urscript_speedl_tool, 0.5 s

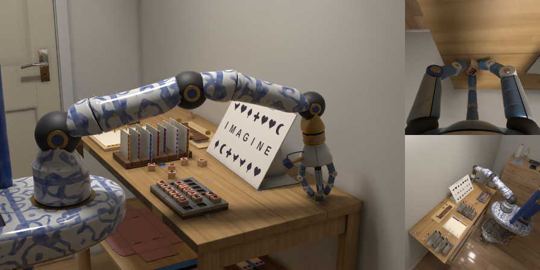R 320 656 1511, 15 99 3, 7 -4 100, 27, tips 0 -21 146, 18 11 147, -19 11 147. Base. Camera 679, 0 31 95, 100 0 0

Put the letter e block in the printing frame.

speedl(in_tool([0.000, 0.001, 0.002, 0.00, 0.00, 0.00]), a=5)
rq_move(242)
set_thumb([0.000, 0.014, -0.005])
set_index([-0.016, -0.010, -0.009])
set_middle([0.016, -0.009, -0.008])
set_base([0.000, 0.000, 0.000])
